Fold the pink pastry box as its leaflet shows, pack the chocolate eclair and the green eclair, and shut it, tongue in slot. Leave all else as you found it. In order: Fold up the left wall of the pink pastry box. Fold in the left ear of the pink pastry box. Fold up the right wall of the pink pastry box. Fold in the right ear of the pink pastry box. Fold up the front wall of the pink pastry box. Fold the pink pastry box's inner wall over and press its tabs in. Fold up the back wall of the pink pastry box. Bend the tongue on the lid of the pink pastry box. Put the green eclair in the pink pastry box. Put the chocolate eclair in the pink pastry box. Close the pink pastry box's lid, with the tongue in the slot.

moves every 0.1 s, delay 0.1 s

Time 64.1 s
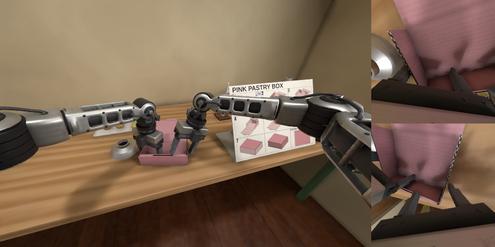C534 R495593336464592485584539538072e579537312 L463603340497600493589500454084e420536290

R500506500 L499505500
R500500500 L499509500
R499499500 L499510500
R498499501
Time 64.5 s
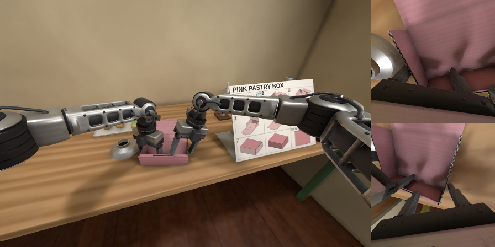C534 R496593336466593485584537538071e579537312 L464603340496600493589500454085e420536290

hold
R499501501
R499504501
R499507501
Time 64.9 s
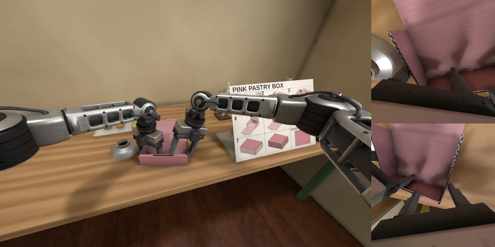C534 R495593336467593485585536538072e578536312 L463603340496600493588500453085e420536290

R499511501
R499514501
hold
hold
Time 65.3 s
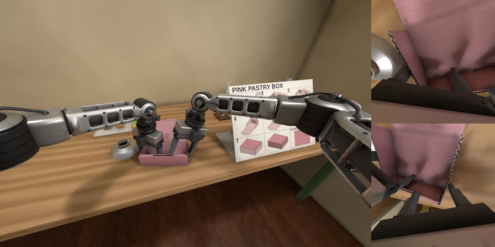C534 R495593336466593486585537538073e578537312 L463603340496600493588500453084e420536290

R499513501 L499505500
R498513500500500497495 L499501501
L499500501
L499500501
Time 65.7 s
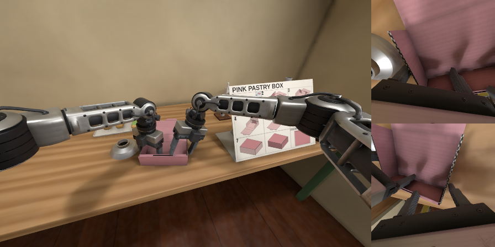C534 R495593336465593485584538538072e578537312 L463603340496600493589501453085e420536290

hold
L499501501
L499505501
L499509501
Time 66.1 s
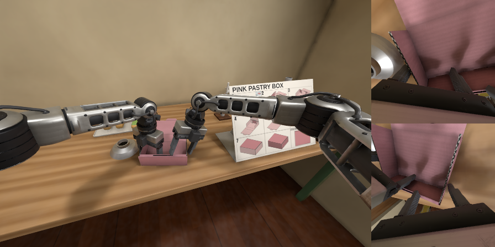C534 R495593336466593485585538538071e578537312 L463603340495600493589502454085e420536290

hold
L499509500
hold
hold
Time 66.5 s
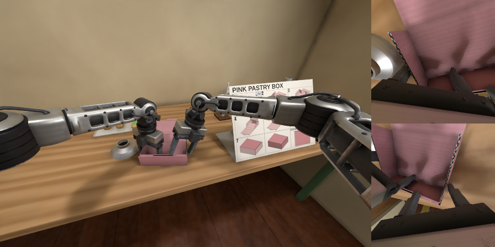C534 R495594336466593485585537538071e578537312 L463603340496600493588501453085e420536290

R502502500500500498503 L499501504500496501500
R505491500501500497507 L498492508500494501500
R509479501503501495500 L496476510501495500500
R511473501504504493500e503476498 L494463507501497497495
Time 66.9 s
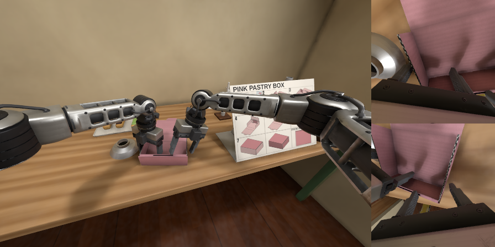C534 R496591335468594486586535538078e578536311 L463600342496600492591500458085e421535289

R505481501502510494500 L490462506499494496500
R499491502500515496494 L488468504496489495500
R496496502499516497500 L488478501495486496500
R495498502499516497500 L488488498494484497500
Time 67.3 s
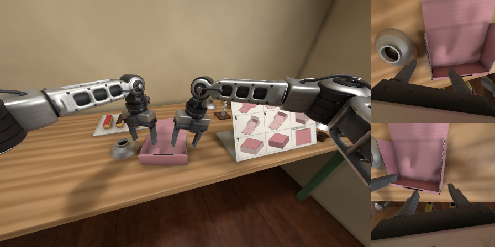C534 R498583336474596493593527523072e579528311 L459584344504599489595493470080e419529288

R494500501499517498500 L488494497494483497500
R494501500499517499494 L488497497494483497500
R495500499499516498500 L489498496493483497500
R495500499498516498500 L489498496493483497500
